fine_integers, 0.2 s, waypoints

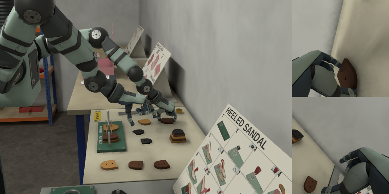R 508 -232 164, 32 -1 -95, 95 -1 32, 43, tips 13 1 104, 12 78 105, 5 36 62, -8 34 55. L 661 126 12, 10 35 -93, -98 22 -2, 36, tips 11 -5 104, 13 -69 105, 5 -36 56, -8 -34 50. Base. Camera 392 -1196 553, 12 94 -31, 99 -13 1
50781,-23236,16386,20471,20317,3306,4347,1283,102,10425,1217,7770,10523,527,3649,6196,-821,3375,5523,66126,12565,1162,-17709,22033,3063,3568,1059,-466,10419,1269,-6940,10521,513,-3647,5588,-823,-3399,5050,0,0,0

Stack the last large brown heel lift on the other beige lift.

50810,-23223,16376,20472,20318,3294,4361,1278,45,10430,1220,7848,10519,528,3650,6206,-820,3376,5534,66096,12598,1080,-17619,22089,2942,2106,1275,-2113,10330,1371,-5540,10343,512,-3644,5380,-824,-3400,4885,-3,-7,0
